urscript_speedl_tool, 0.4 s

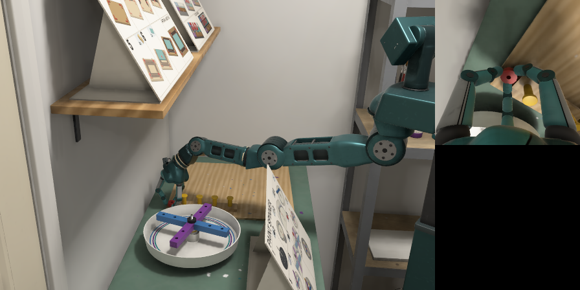R -156 841 1477, -14 99 0, 99 14 -3, 25, tips 0 -19 152, 19 11 152, -19 11 152. Base. Camera 869, 0 39 92, 100 -1 0

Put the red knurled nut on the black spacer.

speedl(in_tool([0.001, -0.012, -0.079, 0.00, 0.00, 0.00]), a=5)
rq_move(237)
set_thumb([0.000, 0.000, 0.000])
set_index([0.000, 0.000, 0.000])
set_middle([0.000, 0.000, 0.000])
set_base([0.000, 0.000, 0.000])
